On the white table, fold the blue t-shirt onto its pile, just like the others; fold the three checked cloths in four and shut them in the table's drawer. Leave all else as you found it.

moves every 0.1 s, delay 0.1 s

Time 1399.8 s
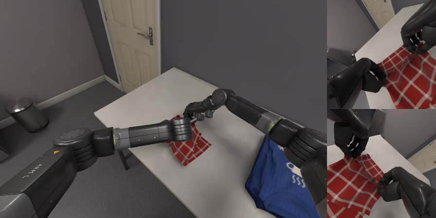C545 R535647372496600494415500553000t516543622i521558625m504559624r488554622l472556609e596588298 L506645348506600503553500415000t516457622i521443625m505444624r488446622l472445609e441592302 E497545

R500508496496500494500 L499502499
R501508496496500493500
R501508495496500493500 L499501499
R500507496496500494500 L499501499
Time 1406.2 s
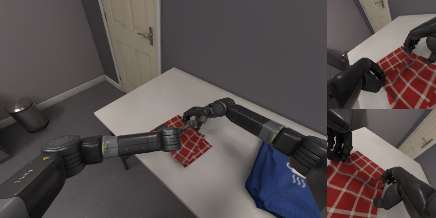C545 R536654372490599495435497576059t515510624i521584625m504584625r487584622l472587610e600591294 L506649348521597512548500412000t516457622i521443625m505444624r488446622l472445609e432596299 E497545

R497512498499508499500
R497511498499507499500
R499510499499505499500
R499508499500503499500
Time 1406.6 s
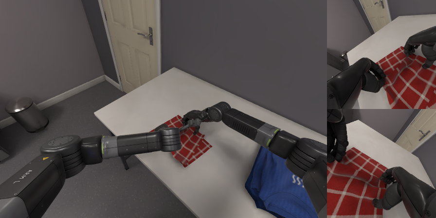C545 R535659372491599494443500582061t515509624i521585625m504585625r487586622l472587610e598593294 L506649348521597512548500412000t516457622i521443625m505444624r488446622l472445609e432596299 E497545

R500507499
R499506499
R499506499
hold
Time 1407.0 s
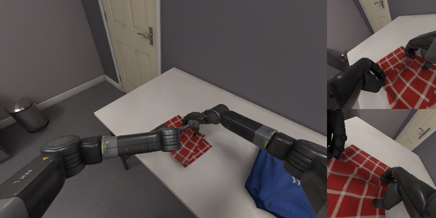C545 R535662372491599495445500583061t515508624i521585625m504584625r487586622l472587610e597595293 L506649348521597512548500412000t516457622i521443625m505444624r488446622l472445609e432596299 E497545

R499503498
Rm500502501
hold
Rt500501500
Rt500498500i500503500m501506501r500503500l501502499
Rt500497500m501507501
Rm500508501l500503499
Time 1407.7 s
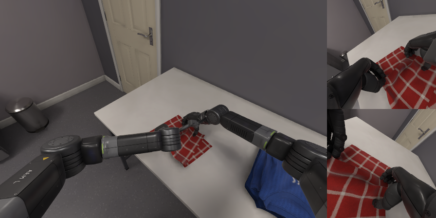C545 R535662373491600495445499583063t515507624i521586625m504585625r487587622l473588609e596595294 L506649348521597512548500412000t516457622i521443625m505444624r488446622l472445609e432596300 E497545

Rt500498500
R500502498t500496500i500503500m500509501r500503500l500503499
Rt500497500
Rt500499500m500508501l500502500
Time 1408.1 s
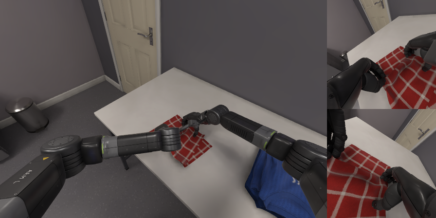C545 R535662373491600495445499583072t515503624i521589625m505590625r487590622l473591608e597595294 L506649348521597512548500412000t516457622i521443625m505444624r488446622l472445609e432596300 E497545

hold
Rt500498500i500503500m499507501r500503500l500502499
hold
Rt500498500
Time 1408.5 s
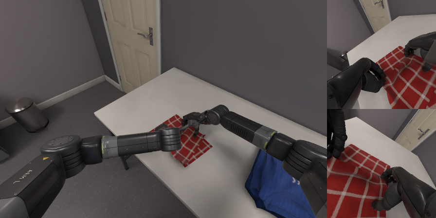C545 R535662373491599496445499583077t515502624i521592625m505595625r487593622l473593607e597595294 L506649348521597512548500412000t516456622i521443625m505444624r488446622l472445609e432596300 E497545

hold
Rt500497500i500503500m499506500r500503500l500503499
hold
Ri499503500m498504500
hold
Rt500497500i499504500m498504500r500503500l500502499
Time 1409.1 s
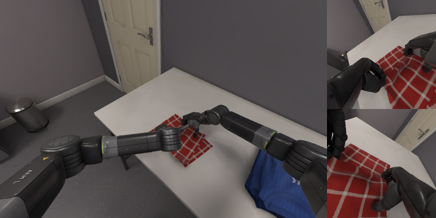C545 R535662373491599496444499583087t515497624i520598625m504599625r487597622l472598606e597595294 L506649348521597512548500412000t516456622i521443625m505444624r488446622l472445609e432596300 E497545

hold
Ri500502500m499504501
hold
Rt500497500i501503500m499505501r500503500l500502499
hold
Rt500496500i501504499m499507500r500504500l500503498
hold
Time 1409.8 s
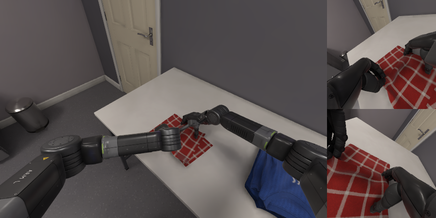C545 R535662373491599496444498583096t515492624i521604625m504604626r487602622l472601604e597595294 L506649348521597512548500412000t516456622i521443625m505444624r488446622l472445609e432596300 E497545

Rt500496499i501504498m499507499r500505500l500503498
Ri501505498
hold
Ri500505498
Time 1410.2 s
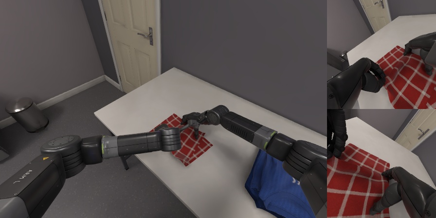C545 R535663373491599495445499583096t515488623i522605624m504609625r487607622l472604602e597595293 L506649348521597512548500412000t516456622i521442625m505444624r488446622l472445609e432596299 E497545

Rm500502500
R500500499m500501500
Rm499500500
Ri499503499m499499500
Rm499498500
Ri499502499
Ri500499500m499498500
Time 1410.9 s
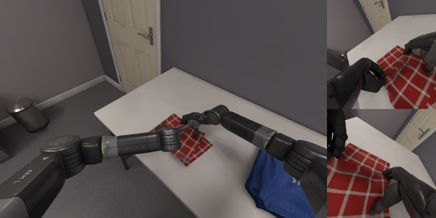C545 R535663372491599495444499583096t515488623i521609623m504609625r487607622l472604602e597595293 L506649348521597512548500412000t516456622i521442625m505444624r488446622l472445609e432596299 E497545

Ri500497501m499497501
hold
hold
R501495498t500503501i500495502m499495501r501496500l500498501
R502490498i500493502m500498500r501491500l500495503
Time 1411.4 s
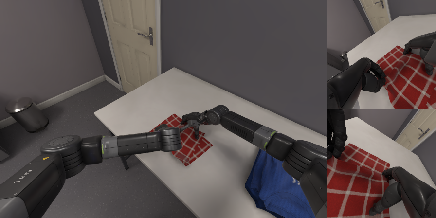C545 R535662372491599495444499583096t515488623i521606624m504607625r487607622l472604602e597595293 L506649348521597512548500412000t516456622i521442625m505444624r488446622l472445609e432596299 E497545

R504488498t500509503i500491503m500497501l500495503
R504489498500499499500t500503501i500495500m500496500r500499499l500499501
R506492497500497499500t500505500i501497499m500495500r500497500l500497502e506493500
R506494496501496499500t500504500i501497499m500491500r500496500l500494503e506493500
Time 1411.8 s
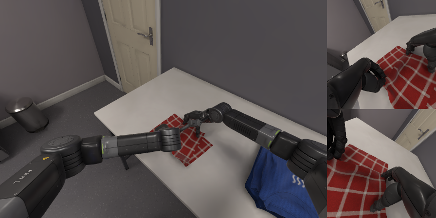C545 R537659372492600495444500583090t515494625i520597627m504602626r488600622l472600605e599593293 L506649348521597512548500412000t516456622i521443625m505444624r488446622l472445609e432596299 E497545

R507497496501495499500t500503500i500496499m500496500r500495500l500498501
R508498496501495499500t500505500i500498500m500494500r500496500l500496502
R508498496501495499500t500503500i500497500m500496500r500495500l500496502
R508498495501495499500t500505500i500495500m500494500r500495500
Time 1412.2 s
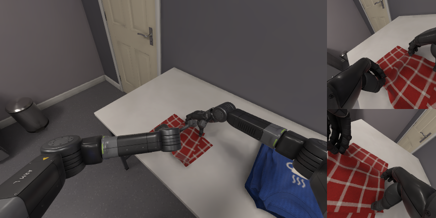C545 R540658371494600495438500579079t515500625i521593626m504594626r488594622l472594607e601591292 L506650348521597512548500412000t516456622i521443625m505444624r488446622l472445609e432596299 E497545

R508498495501496498500t500507500i500498500m500495500r500495500l500495501
R508498496501496498500t500505500i500496500m500495500r500495500l500495501
R507498496501495499500t500508500i500496500m500495500r500495500l500497500
R508498496501495499500t500504500i500491500m500495500r500495500l500500499
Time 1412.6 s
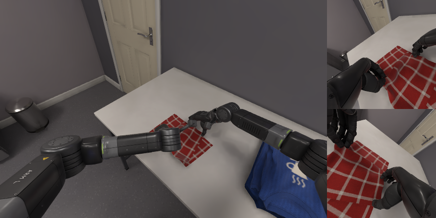C545 R544658369496600497433500575067t515506625i521588626m504588626r488587622l473584611e604591291 L506650348521597512548500412000t516456622i521443625m505444624r488446622l472445609e432596299 E497545

R508498496501495499500t500507500i500492500m500495500r500495500l499502498
R508498496501496499500t500504500i500496500m500495500r500495500l499500498
R507498496501496499500i500495500m500495500r500495500l499495498
R507498496501495499500t500503499i500494499m500494499r500495500l500497499
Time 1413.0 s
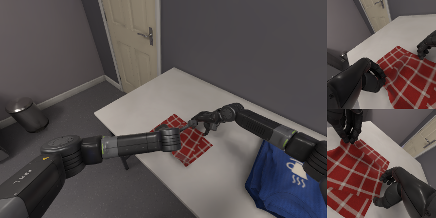C545 R548658368498600498429500570053t515513625i521580626m504581626r488581622l473583609e606590289 L506650348521597512548500412000t516456622i521443625m505444624r488446622l472445609e432596299 E497545

R507499496501496499500t500503499m500494499r500495500l500495500
R506501497501497499500t500504500i500496500m500495500r499495500l500496500
R504503497t500504500m500496500
R502504498t500504500i500498500m500497500r500497500l500497500
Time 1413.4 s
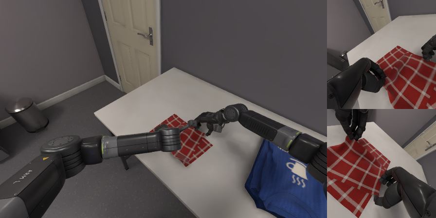C545 R550658367499600499425500566042t515517624i521574625m504574625r487575622l472576609e607590288 L506650348521597512548500412000t516456622i521443625m505444624r488446622l472445609e432596299 E497545

R502505498t500502500i500498500m500499500
R501505499t500507499i500495499m500498500
R501505499t500501500i500499500m500499500
R500505499t500504500i500498500m500499500
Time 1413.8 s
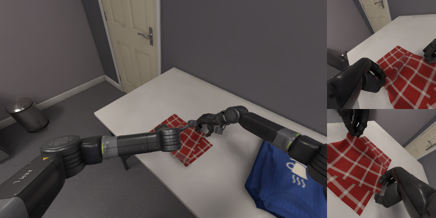C545 R552661367499600499425500566033t515523624i521570625m504572625r488572622l472574609e607591287 L506650348521597512548500412000t516456622i521443625m505444624r488446622l472445609e432596299 E497545

R499506499t500499500i500502500
R499506499t500499500
Ri500502500m500501500
hold
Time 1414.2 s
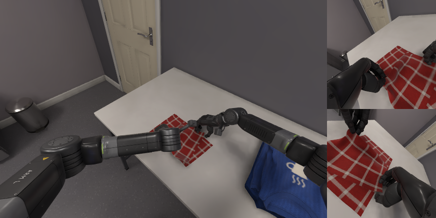C545 R551663367498600499425499566034t515522624i521570625m504571625r488572622l472574609e606592288 L506650348521597512548500412000t516456622i521443625m505444624r488446622l472445609e432596299 E497545

Ri500503501
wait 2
Rt500501500i500501500r500496500l500496500
Rt500507499i500497500m500499500r500494500l500494500
Rt500501500i500501500m500501500r500498500l500498500
Rt500506499i500497500m500498500r500497500l500498500
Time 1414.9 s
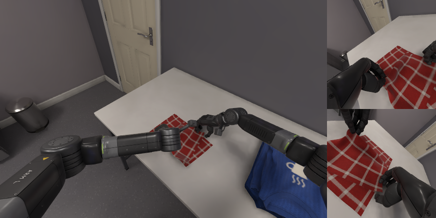C545 R552663367498600499425499566032t515524624i521570625m504572625r488569622l472571609e606592288 L506650348521597512548500412000t516456622i521443625m505444624r488446622l472445609e432596299 E497545

Rt500498500i500500501r500502500l500502500
Rt500502500i500499500m500499500r500498500l500498500
Rt501508499i500495499m500498500r500498500
Rt500498501i500499500m500500501r500499500l500499500
Rt500503500i500496500m500498500r500497500l500497500
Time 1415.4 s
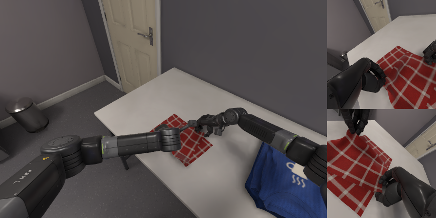C545 R552663367498600499425499566026t515528623i521568625m504570625r488567622l472569609e606592288 L506650348521597512548500412000t516456622i521443625m505444624r488446622l472445609e432596299 E497545

Rt500508498i500493499m500496499r500497500l500496500
Rt501515496i500491498m500495499r500497500
R499501498t501513496i500492498m500495499r500497500l500497500
Ri500495499r500497500l500497500
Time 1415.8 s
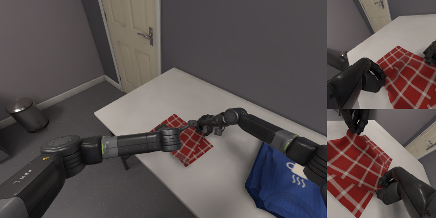C545 R552663367498600499425499566012t516537622i521561624m504566624r488563622l472565609e606592288 L506650348521597512548500412000t516456622i521443625m505444624r488446622l472445609e432596299 E497545

Rt501505499i500496500m500497500r500497500
Ri500496499r500497500l500498500
Rt501504499m500497500l500498500
R499500499t501505499i499495499m500497500r500497500l500497500
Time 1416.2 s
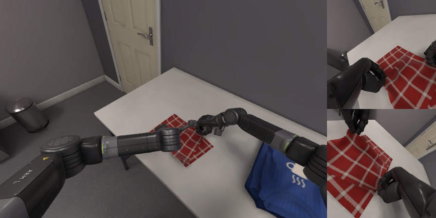C545 R551663367499600499425500566002t516542621i521557624m504562624r488560622l472562609e606592288 L506650348521597512548500412000t516456622i521443625m505444624r488446622l472445609e432596299 E497545

hold
Rt501505499i500495499
Rt501507498i500494498m500497499r500498500l501498500
hold
Rr500498500l500498500
R498499499t501507497i500493498
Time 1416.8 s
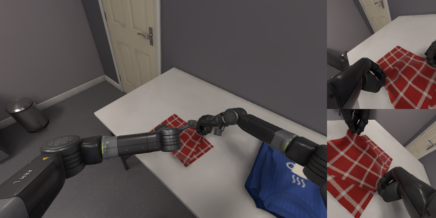C545 R551663367499600499425500566000t516543621i521556624m504558624r488556622l473558609e606592288 L506650348521597512548500412000t516456622i521443625m505444624r488446622l472445609e432596299 E497545

Rm500498500l500499500
Rr500499500
Rt501508497i499493498l500499500
Rr500499500
Ri499493498m500499500l500499500
Rt501509497m500498500r500499500l500499500
hold
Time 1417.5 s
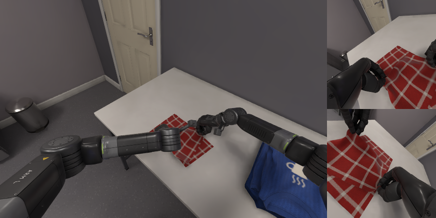C545 R551663367499600499425500566000t515543622i521555625m504556624r488553622l472555609e606592288 L506650348521597512548500412000t516456622i521443625m505444624r488446622l472445609e432596299 E497545

Ri499492497r500499500l500499500
Rm500498499r500499500l500499500
Rt502510496
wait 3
R500496498501500501500
R500492496502500502500
R501490496503500503500t502509497
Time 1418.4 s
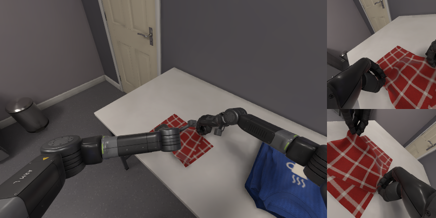C545 R551662367498600500425499566000t515544622i520555625m504554623r488552622l472554609e606592287 L506650348521597512548500412000t516456622i521443625m505444624r488446622l472445609e432596299 E497545

R500489496504500504500
R500489496504500504500i500491497r500499500l500499500
R500488495504500504500t502509496
R500489495503500504500
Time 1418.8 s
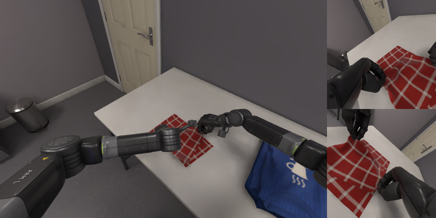C545 R551658366493600505425491566000t515544622i521555625m504554623r488552622l472554609e610591284 L506649348521597512548500412000t516456622i521443625m505444624r488446622l472445609e432596299 E497545

R501490496503500503500m500499500
R500493497502500502500
R499497498
hold
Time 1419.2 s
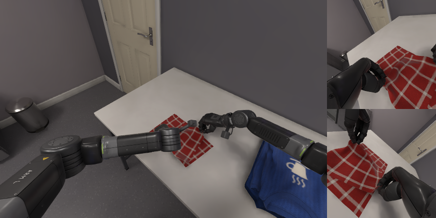C545 R552656364489599508426486565000t515544622i521555625m504553623r488551622l472553609e613591281 L506650348521597512548500412000t516456622i521443625m505444624r488446622l472445609e432596299 E497545

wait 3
L499499499
R500497498t502509497
R501494494501501502500
R502490490503502503500
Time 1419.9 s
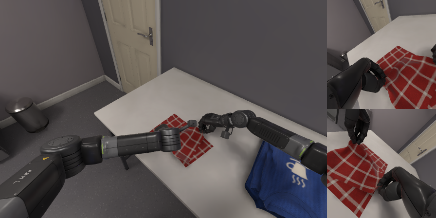C545 R551655364489599508426486565000t515545622i521555625m504553623r488551622l472553609e613591281 L506650348521597512548500412000t516456622i521443625m505444624r488446622l472445609e432596299 E497545

R502488488503503503500t502509496r500499500
R502487489503502503500i499490497l500499500
R501488489503502503500
R501489489503502503500e512491489
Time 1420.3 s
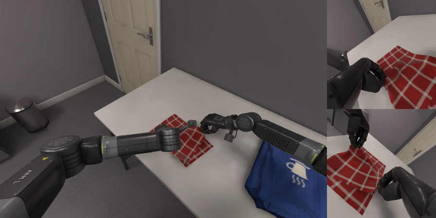C545 R552651361485598512428481567000t515545622i521555625m504553623r488551622l472553609e617589276 L506650348521597512548500412000t516456622i521443625m505444624r488446622l472445609e432596299 E497545

R502489488502503503500t502510496m500499500
R503490488502503503500
R503493487503502503500
R504497487503502503500
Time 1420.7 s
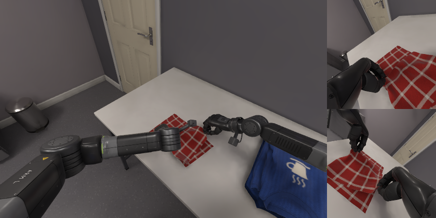C545 R554647357482597516432476569000t515544622i521554626m504553624r488550622l472552609e622585272 L506649348521597512548500412000t516456622i521443625m505444624r488446622l472445609e432596299 E497545

R505501486503502503500
R505503486503502503500
R505503486503502503500
R505503486503502503500
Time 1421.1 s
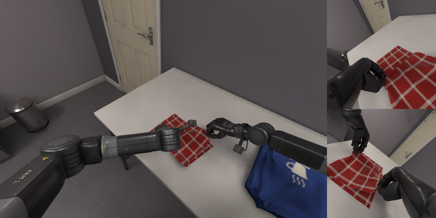C545 R556647352478595521435470570000t515545622i521555626m504553624r488550622l472552609e625584266 L506649348521597512548500412000t516456622i521443625m505444624r488446622l472445609e431596299 E497545

R505504486503502502500t502510496
R505505487503503502500
R503506490503503502500
R501508493502502502500
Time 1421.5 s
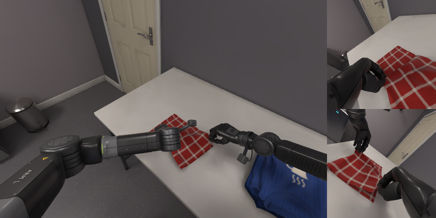C545 R558649347476593526438464570000t515545622i521555626m504553624r488550622l472552609e628582261 L506649348521597512548500412000t516456622i521443625m505444624r488446622l472445609e431596299 E497545

R499511497502502502500
R498512500502502502500
R497514500502502501500
R496513502
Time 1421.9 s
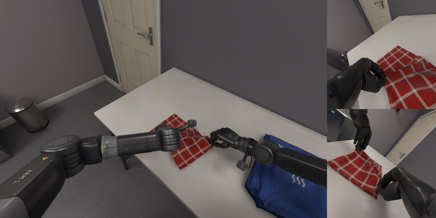C545 R559654346474592529442461571000t515545622i521555626m504553624r488550622l472552609e627584260 L506649348521597512548500412000t516456622i521443625m505444624r488446622l472445609e431596299 E497545

R495513503e495502511
R496510503e496494516
R498505502e498493512
Rr500499500
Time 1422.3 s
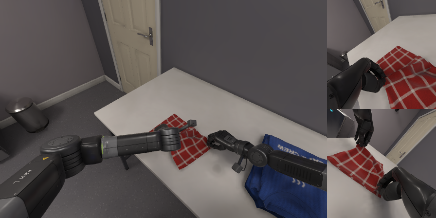C545 R557660347474591531442459571000t515545622i521555626m504553624r488550622l472552609e625586264 L506650348521597512548500412000t516456622i521443625m505444624r488446622l472445609e431596299 E497545

hold
hold
hold
Rt502509497r500501500
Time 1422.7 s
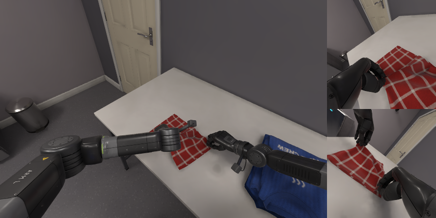C545 R557660347474591531442460571000t515545622i521555626m504553624r488549622l472552609e625585265 L506650348521597512548500412000t516456622i521443625m505444624r488446622l472445609e431596299 E497545

R499498499t501503499i500495497m500501500r500504500l500503500
Rt501493501i500502499m500505501r500507500l501507500e500506493
R500497498499500499500t500491503i500503500r500507500e499510491
Rt501485502i499507500m500508501r500508500l500509500e499514486
R499498497t500492502i500504501m500504501l500505500e498513488
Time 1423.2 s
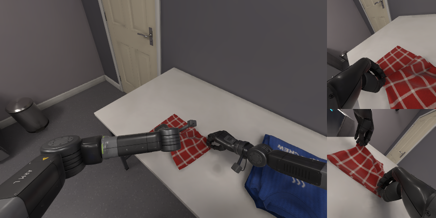C545 R558660347474592530442460571002t515540623i521557625m504557624r488556622l473558609e625586263 L506650348521597512548500412000t516456622i521443625m505444624r488446622l472445609e432596299 E497545

R499497499500501499500t500492500i500506500m500507500r500508500l500508500e499507493
R499497499t500498500i500502500m500502500r500504500l500503500e500504496
R499497499499500499500t500495500i500506500m500506500r500506500l500506500e500501498
R500497498t500499500i500502500m500502500r500502500l500502500e501499498
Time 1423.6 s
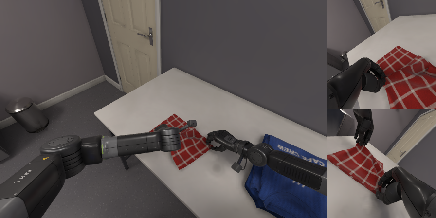C545 R558660347475592530442462572019t515530624i521563625m504564625r488564622l473566609e625590260 L506650348521597512548500412000t516456622i521443625m505444624r488446622l472445609e431596299 E497545

R501495498499500499500t500494500i500506500m500506500r500506500l500506500
R502495498497500499500t500498500i500502500m500502500r500502500l500502500
R504492499496500498500t500494500i500505500m500505500r500505500l500505500
R506490500495500497500t500498500i500502500m500502500r500501500l500502500
